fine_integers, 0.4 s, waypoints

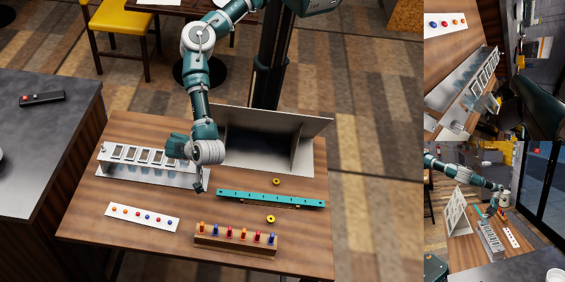R 293 -582 173, -55 40 -73, -56 -83 -4, 16, tips 15 25 124, 15 69 125, 7 45 63, -10 43 56, -22 42 50. Base. Camera 1012 -851 1099, -58 30 -75, 42 91 4
29302,-58173,17265,-26031,7697,9981,1625,1467,2535,12413,1488,6857,12498,652,4462,6277,-1009,4331,5573,-2179,4183,5048,0,0,0

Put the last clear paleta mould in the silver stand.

29812,-57781,16581,-26450,8215,10357,118,1637,3533,12211,1621,5924,12308,653,4464,6269,-1021,4357,5554,-2138,4184,5046,1,12,-1
